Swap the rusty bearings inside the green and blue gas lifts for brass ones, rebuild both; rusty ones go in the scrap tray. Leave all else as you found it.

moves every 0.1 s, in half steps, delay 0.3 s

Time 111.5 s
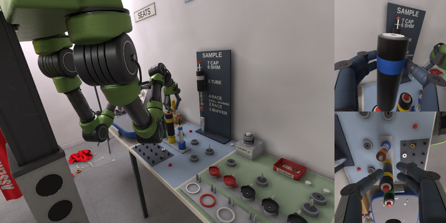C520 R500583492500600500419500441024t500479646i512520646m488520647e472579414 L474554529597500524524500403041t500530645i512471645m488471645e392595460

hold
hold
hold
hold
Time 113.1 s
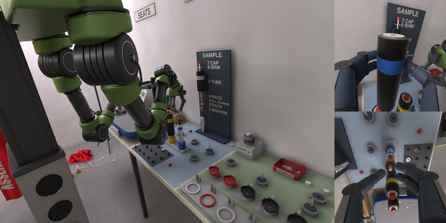C520 R505589491500600500420500440017t500483645i512517646m488517646e474581412 L474554529597500524524500403041t500530645i512471645m488471645e392595460

hold
R499500496
hold
hold
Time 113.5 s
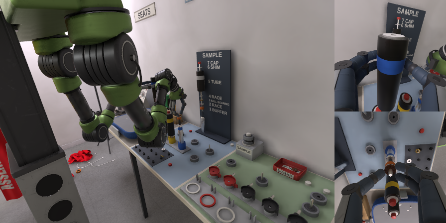C520 R505593491500600500420500440019t500481645i512517646m488517646e474582409 L474554529597500524524500403041t500530645i512471645m488471645e392595460

hold
Rt500503500i500496500m500497500
R500498498t500504500
Rt500504500i500495500m500496500
Rt500504500i500495500m500496500
Rt500504500i500495500
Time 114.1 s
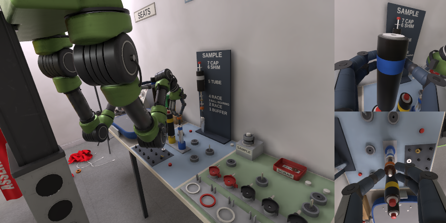C520 R505593491500600500420500440016t500482645i512516646m488516646e474582409 L474554529597500524524500403041t500530645i512471645m488471645e392595460

Rt500504500i500495500m500496500
Rt500504500i500500499m500496500
Rt500504500i500501499m500496500
Rt500503499i500497499m500498499
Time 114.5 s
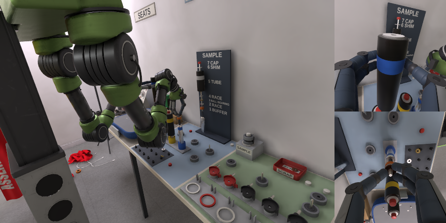C520 R505593491500600500420500440007t500487645i512511647m488512646e474582409 L474554529597500524524500403041t500530645i512471645m488471645e392595460

Rt500506497i500493498m500495497
Rt500509495i500490497m500492496
Rt500508496i500492497m500493497
Ri500492497
R499496496
R501492496t500509496
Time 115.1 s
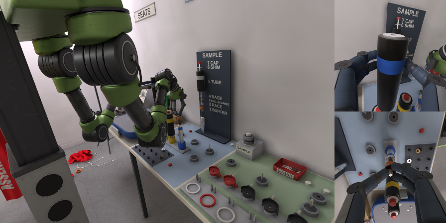C520 R505593491500600500420500440005t500489645i512510647m488512647e474582409 L474554529597500524524500403041t500530645i512471645m488471645e392595460

R500482498i500491497
R500472498
R498458498m500492497
R503450494i500491496
R522460484
